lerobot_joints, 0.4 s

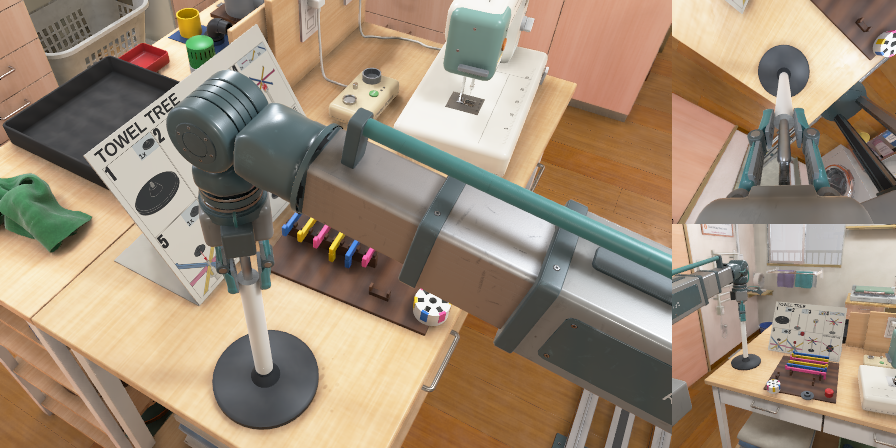R joints -2 98 71 84 0 -98 -128, 657 22 255, -1 0 -100, -77 -64 0, 24. Torso joints 706. Camera 360 331 808, 33 -58 -74, -87 -50 0
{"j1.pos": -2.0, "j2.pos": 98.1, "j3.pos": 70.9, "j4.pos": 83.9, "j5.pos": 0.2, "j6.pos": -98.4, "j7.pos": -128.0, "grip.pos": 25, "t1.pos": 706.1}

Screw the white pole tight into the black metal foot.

{"j1.pos": -2.0, "j2.pos": 98.1, "j3.pos": 71.0, "j4.pos": 83.4, "j5.pos": 0.3, "j6.pos": -98.3, "j7.pos": -67.7, "grip.pos": 0, "t1.pos": 706.1}
